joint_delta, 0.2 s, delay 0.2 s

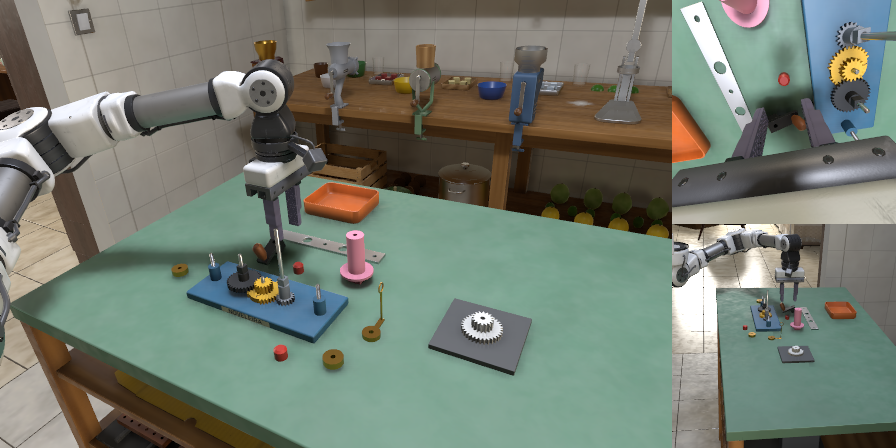R joints -35 101 77 108 76 99 25, 673 -160 84, 1 0 -100, -99 17 -1, 42. Torso joints 567. Base. Camera 51 -495 458, 82 33 -47, 34 -94 -6

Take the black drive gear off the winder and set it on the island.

R409503444660442501421500 B500500500
